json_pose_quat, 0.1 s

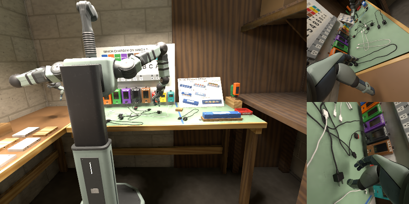R 389 -376 79, 18 -20 -96, 77 64 1, 38, tips 13 14 104, 20 65 105, 5 64 105, -9 34 55. L 333 380 174, 0 -1 -100, -43 90 -1, 81, tips 13 10 103, 18 -89 104, 3 -90 105, -11 -90 102. Base. Camera -905 -416 447, 97 6 -25, 4 -100 -5
{"right": {"position": [0.389, -0.376, 0.079], "rotation": [0.123, 0.419, 0.898, -0.053], "gripper": 0.038, "thumb": [0.013, 0.014, 0.104], "index": [0.020, 0.065, 0.105], "middle": [0.005, 0.064, 0.105], "ring": [-0.009, 0.034, 0.055]}, "left": {"position": [0.333, 0.380, 0.174], "rotation": [0.001, -0.218, 0.976, -0.004], "gripper": 0.081, "thumb": [0.013, 0.010, 0.103], "index": [0.018, -0.089, 0.104], "middle": [0.003, -0.090, 0.105], "ring": [-0.011, -0.090, 0.102]}, "base": [0.000, 0.000, 0.000]}

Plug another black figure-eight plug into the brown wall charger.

{"right": {"position": [0.422, -0.350, 0.079], "rotation": [0.133, 0.351, 0.926, -0.050], "gripper": 0.027, "thumb": [0.013, 0.016, 0.104], "index": [0.020, 0.063, 0.105], "middle": [0.005, 0.062, 0.105], "ring": [-0.008, 0.034, 0.055]}, "left": {"position": [0.333, 0.381, 0.174], "rotation": [0.001, -0.218, 0.976, -0.005]}}
